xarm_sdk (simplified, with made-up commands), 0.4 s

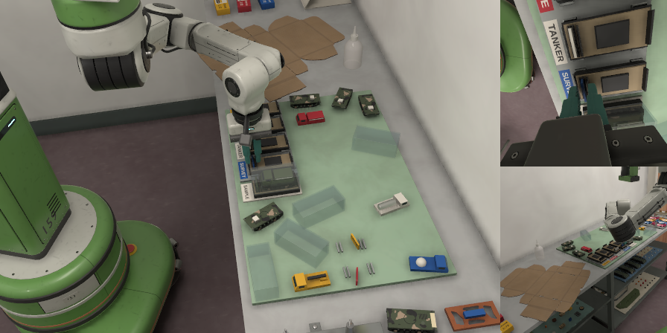R 529 139 58, 0 0 -100, 93 36 0, 14. Base. Camera 802 -723 935, -22 67 -71, 97 23 -8
arm.set_servo_cartesian([528.8, 139.4, 57.8, 180.0, 0.0, 111.0])
arm.set_gripper_position(129)
base.move(0.0, 0.0, 0.0)

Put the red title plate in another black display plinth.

arm.set_servo_cartesian([554.9, 114.5, 94.4, 180.4, -0.3, 109.3])
base.move(-0.1, 0.0, 0.0)
